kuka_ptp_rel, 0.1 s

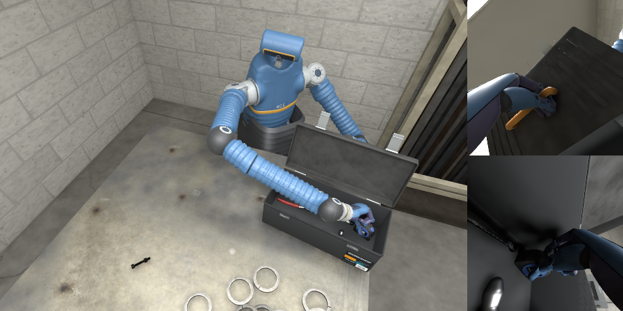R joints -60 146 59 80 -9 36 70, 924 -85 64, 45 34 -82, -22 94 27, 21, tips 16 16 146, 15 67 141, 6 36 78, -9 32 68. L joints 51 24 -40 123 5 -14 47, 681 -95 225, 57 -81 -11, -7 9 -99, 0, tips 15 -42 143, 24 -49 141, 6 -39 138, -10 -46 137. Torso joints 222. Camera 1225 -786 1086, -63 28 -72, 41 91 -1

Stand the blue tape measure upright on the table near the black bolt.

R: GRIP(0.6)
R: SET_middle({middle_x -0.1, middle_y 0.4, middle_z -1.6})
R: SET_ring({ring_x 0.0, ring_y 1.1, ring_z -2.7})
L: SET_thumb({thumb_x -1.1, thumb_y 0.2, thumb_z 0.5})
